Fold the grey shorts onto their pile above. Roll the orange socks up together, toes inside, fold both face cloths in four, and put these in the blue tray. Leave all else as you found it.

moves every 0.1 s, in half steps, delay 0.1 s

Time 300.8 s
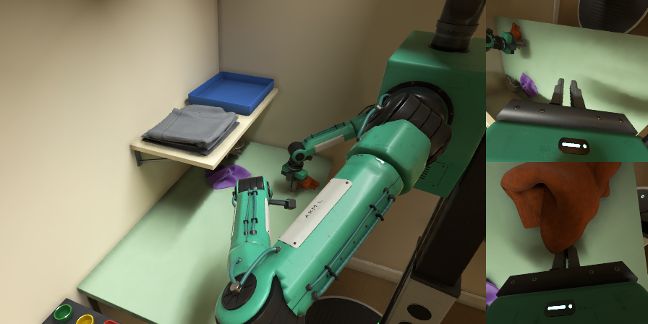C534 R564733543500600500577500436006e648639552 L521668431518587546468550419014e511600315

R502478501
R502466504
R502456504
R501452505
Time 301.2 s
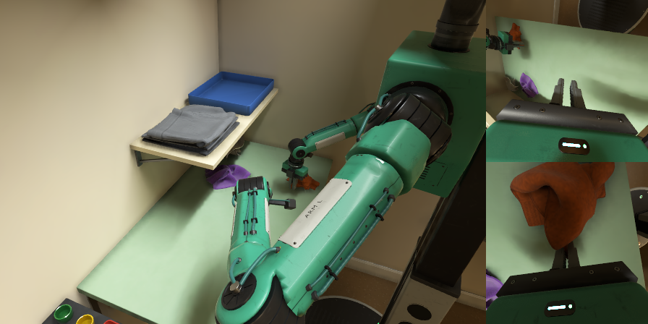C534 R564728543500600501577500436006e649637553 L521668431518587546468550419014e511600315

R500452507
R501454510
R500454512
R502458520
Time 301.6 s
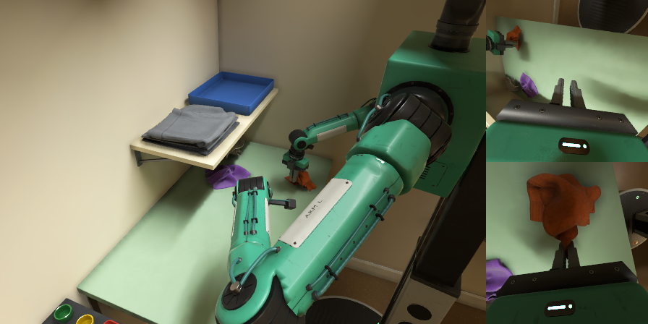C534 R564718545500600501577500436006e651634557 L521668431518587546468550419014e511600315

R502462524
R504464530
R504464533
R503466532
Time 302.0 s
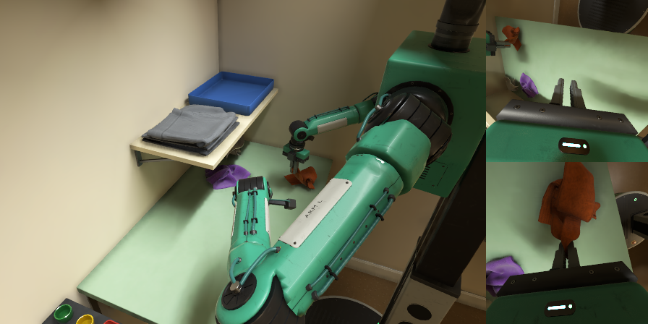C534 R564710551500600500577500436006e653630561 L521668431518587546468550419014e511600315

R503466532
R504464530
R504462530
R501460526
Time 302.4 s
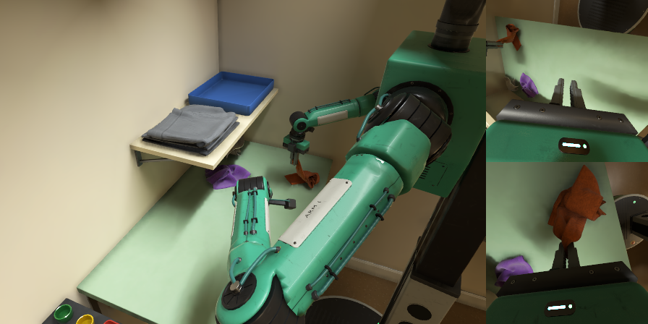C534 R565703557500600500577500436006e655625564 L521668431518587546468550419014e511600315

R501458522
R502456517
R500456516
R501456514
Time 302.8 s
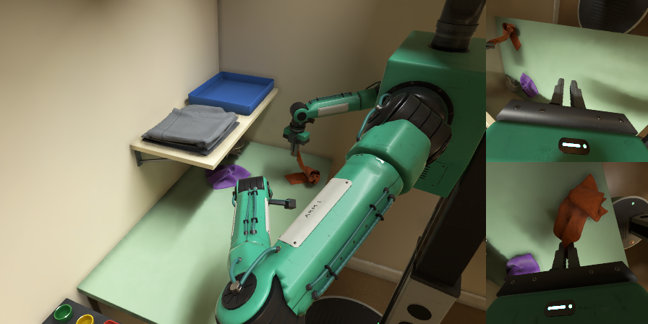C534 R564694562500600500577500436006e656621567 L521668431518587546468550419014e511600315

R502456513
R499464509
R500476504
R502488501
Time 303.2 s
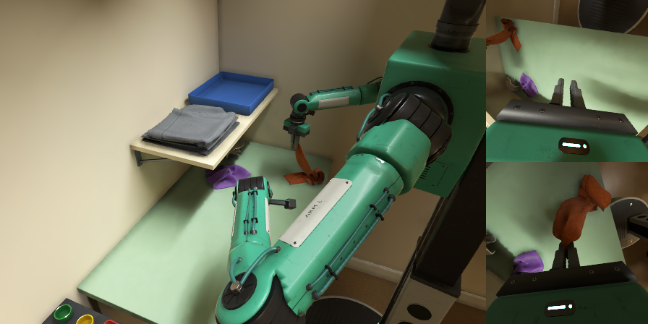C534 R564687565500600500577500436006e656617569 L521668431518587546468550419014e511600315

hold
hold
hold
R501498498
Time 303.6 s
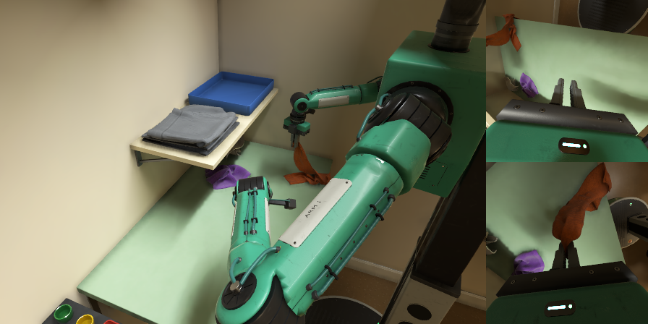C534 R564686565500600500577500436006e657617570 L521668431518587546468550419014e511600315

hold
hold
hold
hold
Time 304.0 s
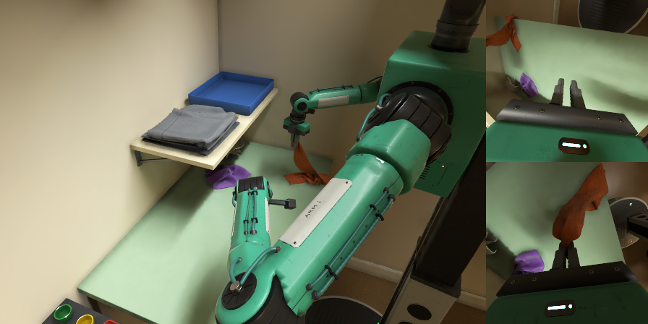C534 R564686565500600500577500436006e656617570 L521668431518587546468550419014e511600315

hold
hold
hold
hold
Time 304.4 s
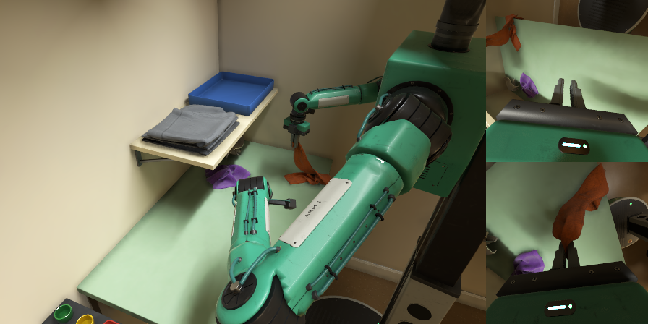C534 R564686565500600500577500436006e656617570 L521668431518587546468550419014e511600315

hold
hold
hold
hold
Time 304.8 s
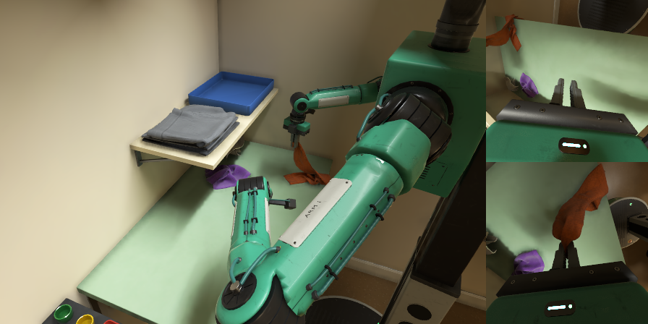C534 R564686565500600500577500436006e656617570 L521668431518587546468550419014e511600315

hold
hold
hold
hold
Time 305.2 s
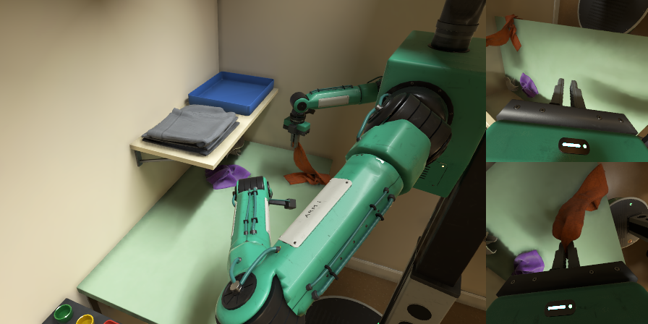C534 R564686565500600500577500436006e656617570 L521668431518587546468550419014e511600315

hold
hold
hold
hold
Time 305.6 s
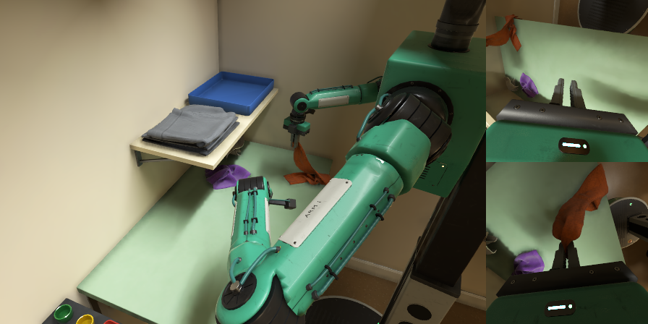C534 R564686565500600500577500436006e656617570 L521668431518587546468550419014e511600315

hold
hold
hold
hold
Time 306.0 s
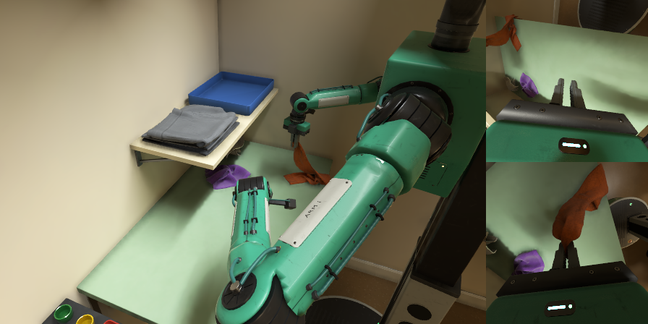C534 R564686565500600500577500436006e656617570 L521668431518587546468550419014e511600315

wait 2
R496506495500504500500
R490516494500508500500
R483526493500514500500
R481532493500516500500
R481536493500518500500
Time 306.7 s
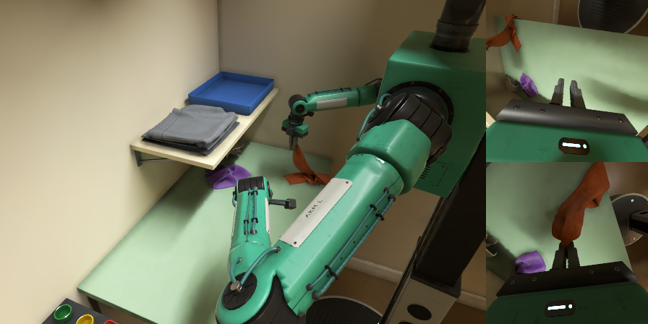C534 R562689564500600500573500432006e654620568 L521668431518587546468550419014e511600315

R484538495500518500500
R489540496502518501500
R491540495501518503500
R491540495499520502500
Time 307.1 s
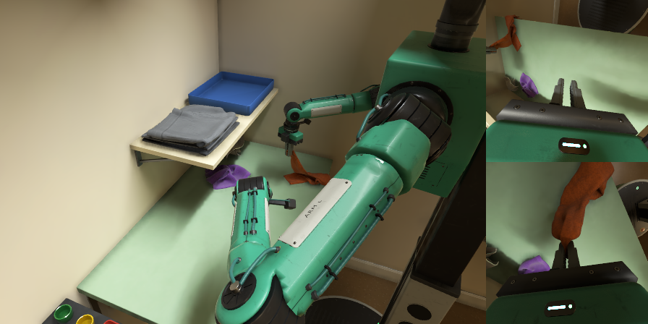C534 R558698563501600500564500423006e650625565 L521668431518587546468550419014e511600315

R495540497500520500500
R498542499500518500500
R500544500502518501500
R504544500502518501500
